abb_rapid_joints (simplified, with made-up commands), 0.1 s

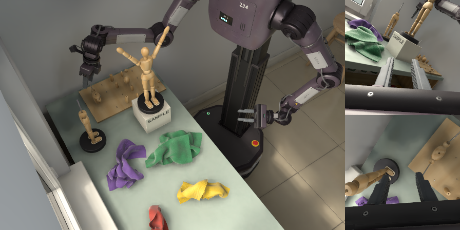R joints 30 13 29 77 -60 -92 -85, 592 -429 1017, 29 -14 -95, -89 -41 -21, 45. L joints -21 38 -65 66 56 66 -109, 193 155 840, 64 -76 12, -72 -54 43, 30. Torso joints 864. Base. Camera 1129 537 2207, -44 -38 -82, -64 77 -2
T_ROB_R: MoveAbsJ [30.0,12.6,28.6,77.4,-60.3,-92.2,-84.7], v10, fine, tool0;
T_ROB_R: g_MoveTo 44.8;
T_ROB_L: MoveAbsJ [-21.5,38.4,-64.8,65.6,56.0,66.3,-108.7], v10, fine, tool0;
T_ROB_L: g_MoveTo 29.9;
Set_torso [863.6];
Set_base [0.0,0.0,0.0];

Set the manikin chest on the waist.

T_ROB_R: MoveAbsJ [30.1,12.8,28.5,77.1,-60.2,-92.0,-84.7], v80, fine, tool0;
T_ROB_L: MoveAbsJ [-21.4,38.4,-64.9,65.7,56.0,66.1,-108.8], v300, fine, tool0;
Set_base [-15.5,-45.7,4.0];
